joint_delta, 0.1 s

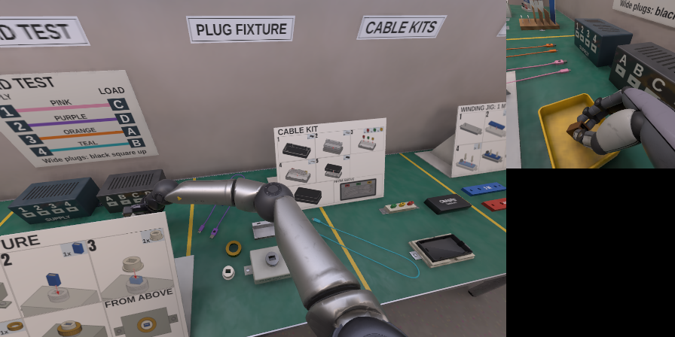R joints 87 17 83 70 106 36 -143, 575 143 847, -31 56 -77, 92 38 -10, 7, tips 13 29 104, 20 48 106, 6 49 105, -9 36 47. Torso joints 674. Base. Camera 126 -41 1356, 67 -37 -64, -48 -88 0

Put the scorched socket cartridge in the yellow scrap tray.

R484490499484497490489493t501512496i499492497m499495498r500500500 B500500500
